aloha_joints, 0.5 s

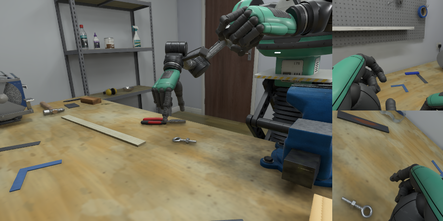R joints 43 32 -36 93 44 -70 16, 575 -132 96, -4 11 -99, 94 34 0, 72, tips 15 -12 123, 15 106 124, 6 43 74, -10 40 66, -21 39 59. L joints 82 57 -85 113 24 -17 98, 556 31 284, 28 -74 -62, -86 10 -50, 18, tips 17 -23 106, 17 -70 108, 6 -43 74, -10 -40 66, -22 -39 60. Torso joints 293. Camera 969 315 280, -61 -74 -28, -77 64 -5
[1.438, 0.996, -1.483, 1.978, 0.410, -0.300, 1.715, 0.19, 0.017, -0.023, 0.106, 0.017, -0.070, 0.108, 0.006, -0.043, 0.074, -0.010, -0.040, 0.066, -0.022, -0.039, 0.060, 0.753, 0.559, -0.631, 1.626, 0.771, -1.220, 0.276, 0.75, 0.015, -0.012, 0.123, 0.015, 0.106, 0.124, 0.006, 0.043, 0.074, -0.010, 0.040, 0.066, -0.021, 0.039, 0.059, 0.293]

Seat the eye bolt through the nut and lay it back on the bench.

done
